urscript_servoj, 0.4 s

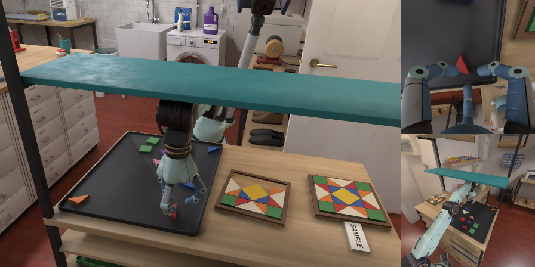R joints 63 53 20 13 97 -52, 352 -581 37, 3 -5 -100, 99 -13 4, 38, tips 0 -27 133, 24 13 133, -24 13 133. Torso joints 50. Base. Camera 776 -973 547, -59 66 -47, 73 69 4
servoj([1.0968, 0.9170, 0.3503, 0.2212, 1.7013, -0.9125])
rq_move(186)
set_thumb([0.000, -0.027, 0.133])
set_index([0.024, 0.013, 0.133])
set_middle([-0.024, 0.013, 0.133])
set_torso([0.050])
set_base([0.000, 0.000, 0.0000])

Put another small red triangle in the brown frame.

servoj([1.1194, 0.9130, 0.3787, 0.2261, 1.7028, -0.7923])
rq_move(187)
set_thumb([0.000, -0.027, 0.132])
set_base([0.000, 0.000, -0.0001])
